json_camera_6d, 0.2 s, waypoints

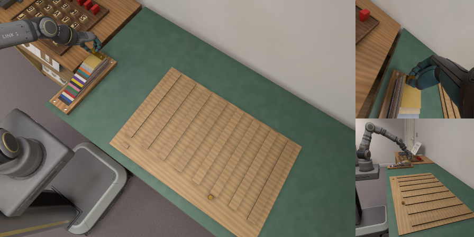R -340 -276 894, -6 34 94, 85 -47 22, 8, tips 13 29 105, 18 49 105, 3 50 106. Base. Camera 1702, 4 -34 -94
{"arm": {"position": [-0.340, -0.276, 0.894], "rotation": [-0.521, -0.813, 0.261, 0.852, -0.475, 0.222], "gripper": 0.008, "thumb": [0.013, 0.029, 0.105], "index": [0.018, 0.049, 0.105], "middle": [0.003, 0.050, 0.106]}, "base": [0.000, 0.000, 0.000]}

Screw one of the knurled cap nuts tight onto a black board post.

{"arm": {"position": [-0.338, -0.277, 0.894], "rotation": [0.385, -0.861, 0.332, 0.922, 0.374, -0.098], "gripper": 0.000, "thumb": [0.014, 0.039, 0.101], "index": [0.017, 0.042, 0.103], "middle": [0.004, 0.044, 0.103]}, "base": [0.000, 0.001, 0.000]}
